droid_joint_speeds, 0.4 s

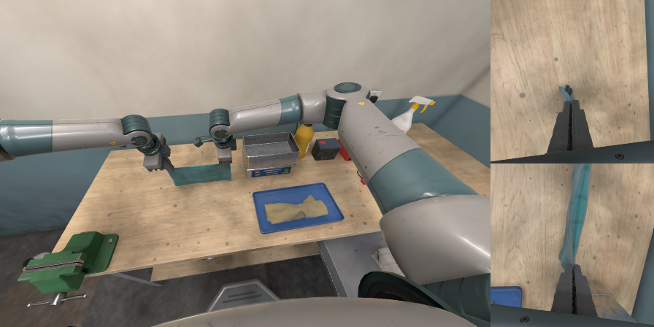R joints 89 16 -101 101 71 -78 -2, 624 5 1044, 26 0 -96, 96 0 26, 2. L joints 96 46 -111 113 -108 68 -18, 624 243 1045, 27 0 -96, 96 0 27, 2. Torso joints 858. Base. Head -8 48. Camera 135 -9 1581, 66 -9 -75, -14 -99 0

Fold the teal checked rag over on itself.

[-0.07, 0.00, -0.10, 0.24, -0.35, -0.02, 0.32, 0.98, -0.09, 0.07, -0.07, 0.22, -0.38, -0.05, 0.28, 0.98, 0.000, 0.000, 0.000, 0.000, 0.00, 0.00]
